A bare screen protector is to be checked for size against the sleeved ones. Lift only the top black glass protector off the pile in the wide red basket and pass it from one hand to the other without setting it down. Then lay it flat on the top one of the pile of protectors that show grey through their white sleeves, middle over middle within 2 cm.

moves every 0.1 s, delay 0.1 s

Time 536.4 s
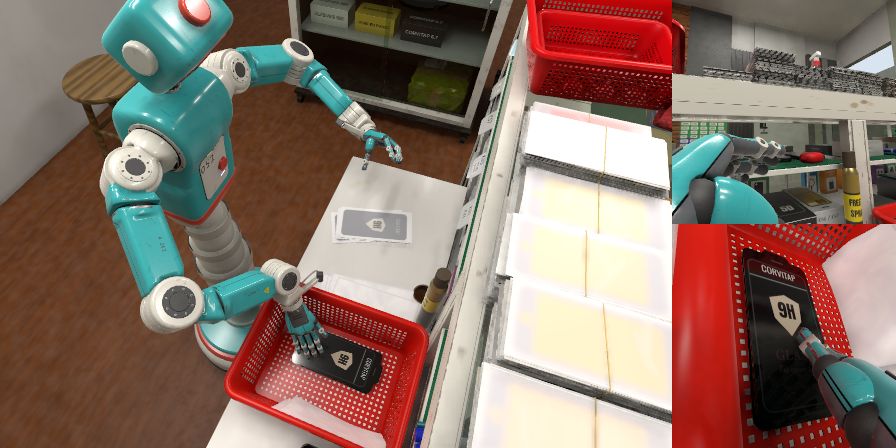C555 R486713334509596525534520408018t537568549i517596563m502596572r489596565l474581557e434653318 L523664407495531405421558523064t510508581i514431582m503430583r492430580l481431568e473648475

Rm500498502
Rm500498502
Rm500498502
Rm500498502
R498500498
R497500495
R496499492
R495499491
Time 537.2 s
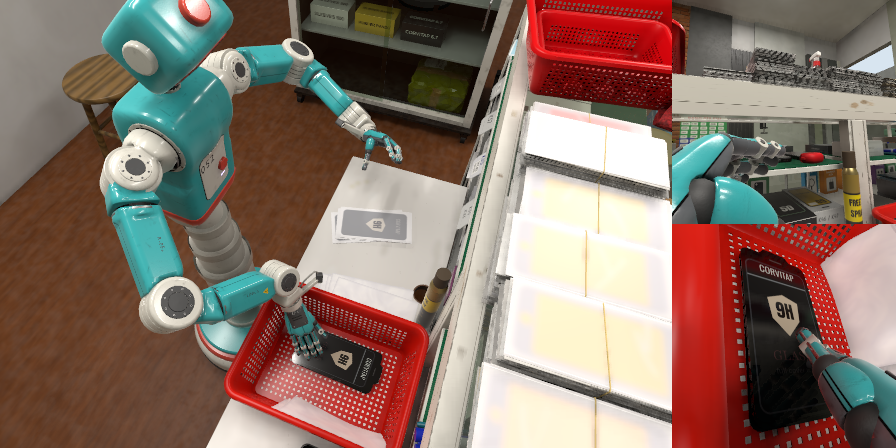C555 R485713333510596525534520408017t537568549i517596563m503594574r489596565l474581557e434652318 L523664407495531405421558522064t510508581i514431582m503430583r492430580l481431568e473648475

R495500490500501500500
R495500491
R495496492
R497489496
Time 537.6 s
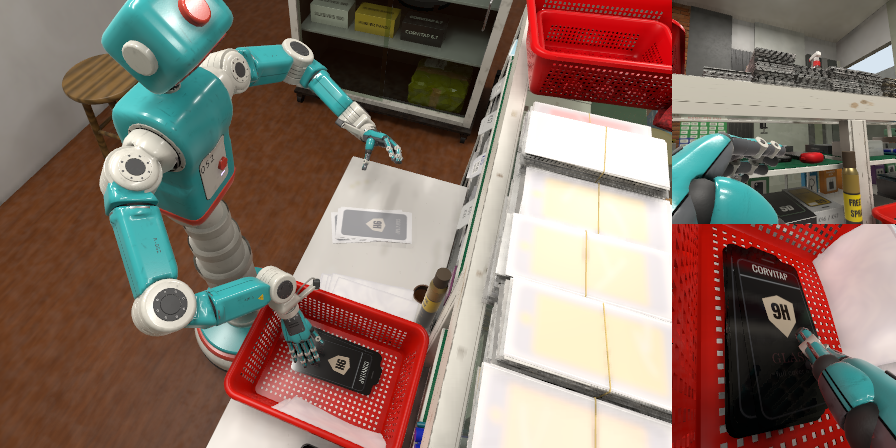C555 R484713330510597524533520408017t537568549i517596563m503594575r489596565l474581557e431651317 L523664407495531405421558522064t510508581i514431582m503430583r492430580l481431568e473648475

R498484499
R499483500
R499487500
R499493500
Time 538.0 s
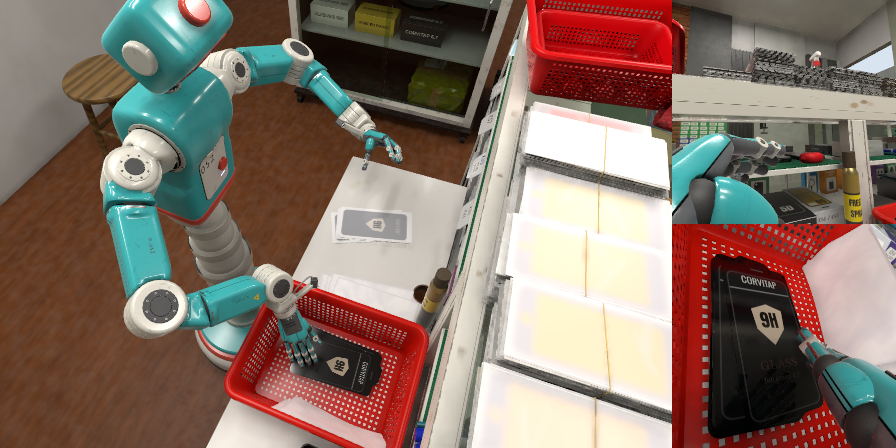C555 R483708328510596524533520408016t537568549i517596563m503594575r489596565l474581557e430649315 L523664407495531405421558523064t510508581i514431582m503430583r492430580l481431568e473648475

hold
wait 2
Rt502499501i500499502
Rt512488507i500493507m500497502r500494505
Rt514469520i499484514m501489506r501470515l501486509
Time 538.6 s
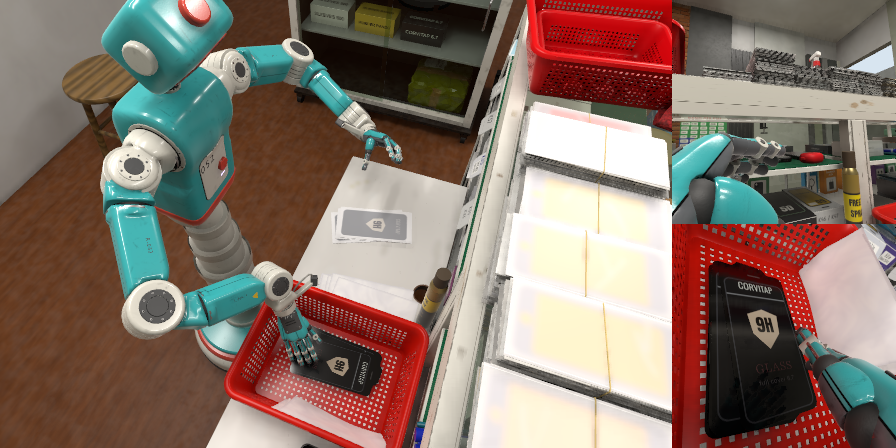C555 R483706328510596524533520408017t537568549i517595563m503594575r489596565l474581557e429648315 L523664407495531405421558523064t510508581i514431582m503430583r492430580l481431568e473648475

Rt499451529i499479516m501481507r503441503l507459509
Rt471441526i499483511m501481505r504442477l511448489
Rt462454515i499489506r504464465l509463474
Rt471471502l507486477
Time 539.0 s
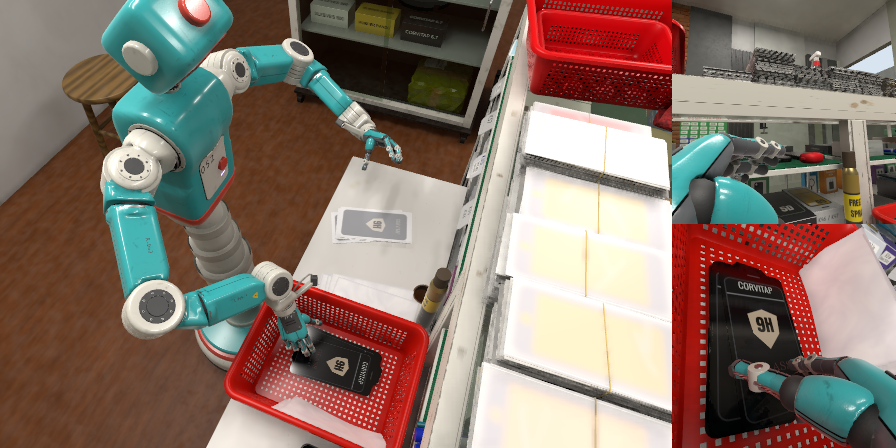C555 R483706328510596524533520408044t541521579i516575580m504575582r492537569l479539565e429648314 L523664407495531405421558523064t510508581i514431582m503430583r492430580l481431568e473648475

hold
Rt494494498r500500497l501500496
R499500499500502499500l501500497
R500501498499506497500
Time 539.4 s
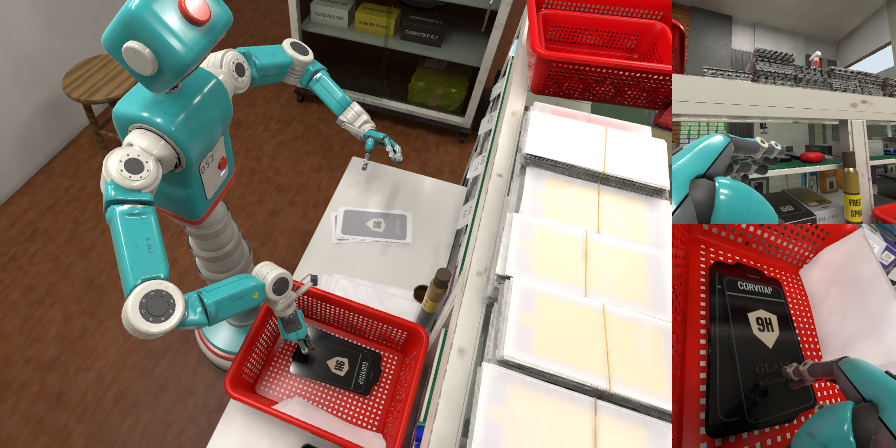C555 R483706328510596525533520408063t512493581i516570582m504570583r494526544l486525542e429648314 L523664407495531405421558523064t510508581i514431582m503430583r492430580l481431568e473648475

R502502496497510495500
R503502495496513494500
R503503494496516493500
R502503494496517492500e507506505
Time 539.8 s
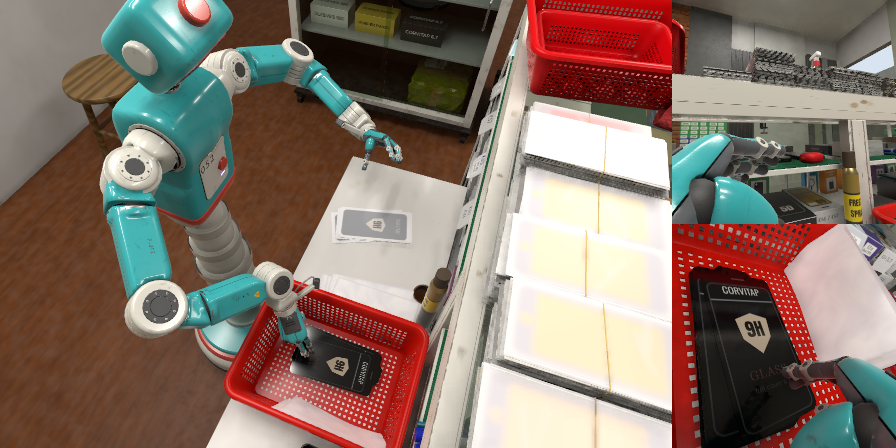C555 R484707327518596520522515404063t510492581i516570582m504570583r493526544l486525540e430650315 L523664407495531405421558523064t510508581i514431582m503430583r492430580l481431568e473648475

R502503494495517492500
R503503493495516492500
R503504494496516492500
R503504494496516492500
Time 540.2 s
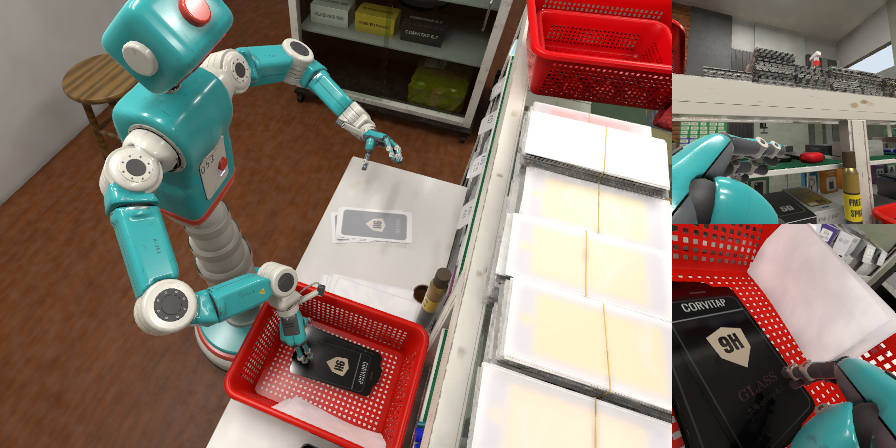C555 R486708324532594507500508400063t510492581i516570582m504570583r493526544l486525540e432653318 L523664407496531405421558522064t510508581i514431582m503430583r492430580l481431568e473648475

R503504494495516493500
R503505494496516493500
R502506496497512494500
R500508498498507497500
